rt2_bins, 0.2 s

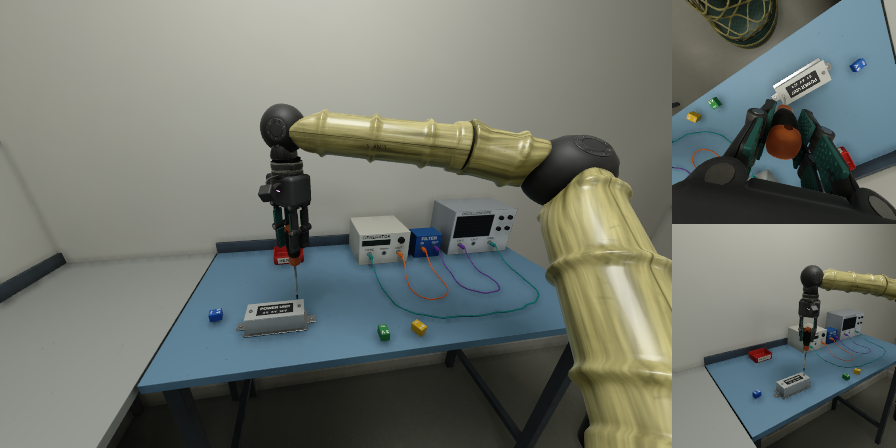R 635 -10 243, 0 0 -100, 76 65 0, 31. Base. Camera 141 -17 483, 91 -17 -39, -18 -98 0

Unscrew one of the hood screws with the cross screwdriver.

0 128 128 131 128 126 45 206 128 128 128
